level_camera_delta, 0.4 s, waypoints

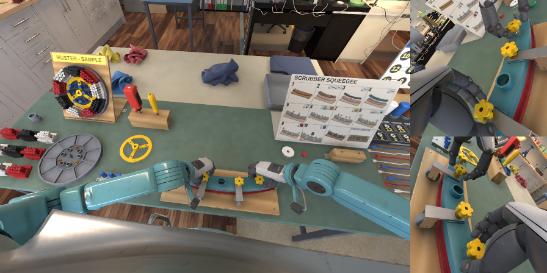R 196 592 221, -1 100 2, -74 -2 67, 36, tips 15 21 124, 24 73 125, 6 73 125. L -5 592 234, 2 100 2, -66 3 -75, 36, tips 15 -21 124, 24 -73 126, 6 -72 125. Base. Camera 682, 0 82 58, 100 0 0

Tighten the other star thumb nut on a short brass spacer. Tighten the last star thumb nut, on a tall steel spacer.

R503500502500418500499t500500500i500500500m500500500 L500500500501417501500t501501501i500499500m500500500 B500500500
